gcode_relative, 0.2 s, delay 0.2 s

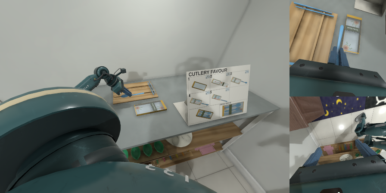R 286 -480 166, 8 16 -98, -87 49 1, 107. L 366 476 96, 53 -31 -79, -52 -86 -1, 8. Base. Head 45 40. Camera 89 60 485, 54 54 -64, 71 -71 0

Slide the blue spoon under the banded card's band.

T2 G91 G1 X-31.7 Y-8.9 Z0.8 A-0.2 B-0.4 C0.1 S0.3
